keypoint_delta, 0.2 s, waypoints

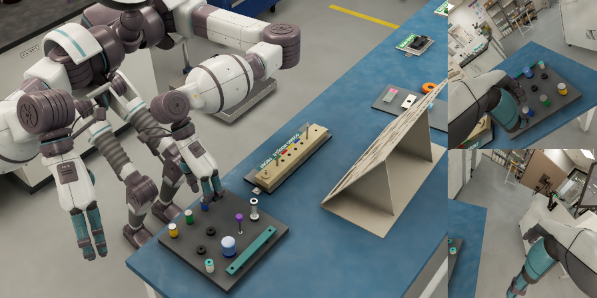R -329 820 672, 1 100 1, 30 1 -95, 119, tips 21 -14 152, 30 130 154, 6 130 155. L -131 1031 937, -1 100 0, -71 -1 70, 33, tips 21 -31 153, 34 -85 154, 9 -85 155. Base. Camera 1116, -5 68 73, 100 7 0

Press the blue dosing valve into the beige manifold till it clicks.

R500500500t500500500 L501519498503501497497501503t500500500i500500500m500500500 B500500500
